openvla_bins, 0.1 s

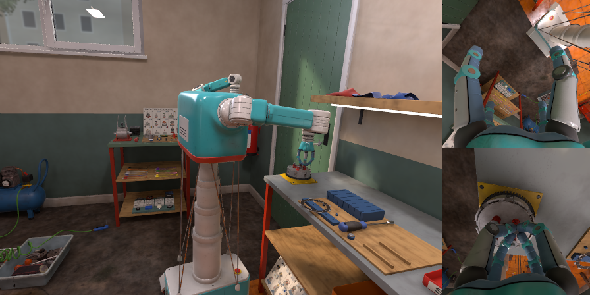R 457 88 1290, -3 97 24, -38 21 -90, 6, tips 0 -9 122, 10 0 122, 0 10 122, -11 0 122. L 85 -238 1591, -3 97 24, 36 23 -90, 126, tips 0 73 123, 73 0 123, 0 -73 123, -73 0 123. Base. Camera 482, 3 -97 -24

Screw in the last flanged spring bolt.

128 128 128 126 170 139 0 128 129 127 127 128 127 128 127 127 129 128 127 128 128 128 128 128 128 255 128 128 128 128 128 128 128 128 128 128 128 128 128 128 128
